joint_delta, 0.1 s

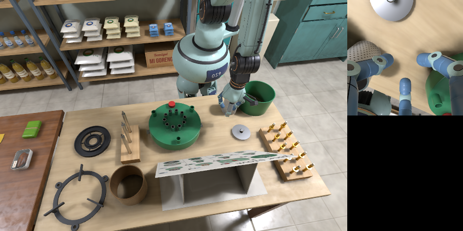R joints 22 29 131 5 17 81, 333 -137 129, -1 0 -100, -31 -95 0, 38, tips 0 -27 146, 24 13 147, -23 14 146. Torso joints 317. Base. Camera 654 -610 766, -52 30 -80, 52 86 -1

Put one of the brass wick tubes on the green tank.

R447511463495522389501t500500500i500500500m501500500 B500500500
